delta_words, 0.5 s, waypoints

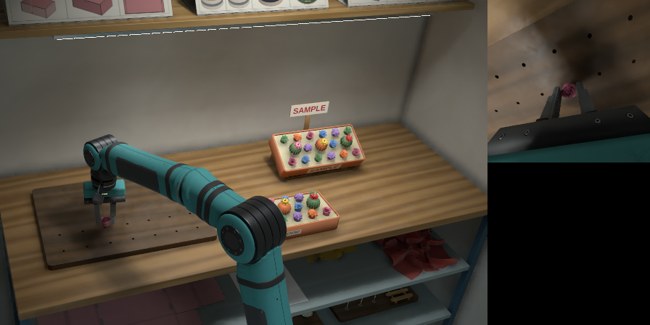R -286 1142 1425, 1 100 0, -97 0 -23, 30. Base. Camera 1190, 5 54 84, 100 -10 0

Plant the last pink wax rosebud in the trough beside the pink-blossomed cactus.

R right 75 up 68 away 2 tipaway 0 close 3 B500500500
